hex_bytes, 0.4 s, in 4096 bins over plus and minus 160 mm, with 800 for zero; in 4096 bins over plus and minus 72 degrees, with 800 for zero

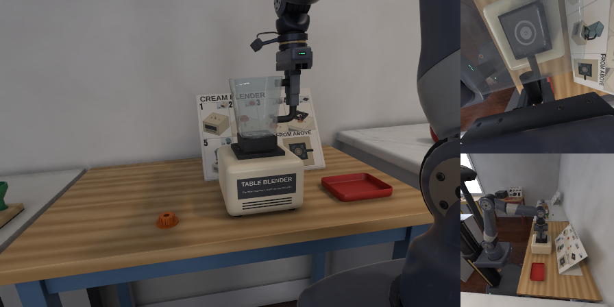R 152 75 669, 1 100 0, -15 0 99, 18. Camera 335, -2 29 96, 100 5 0

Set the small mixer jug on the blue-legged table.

80B7F662A80480B7FCFFF
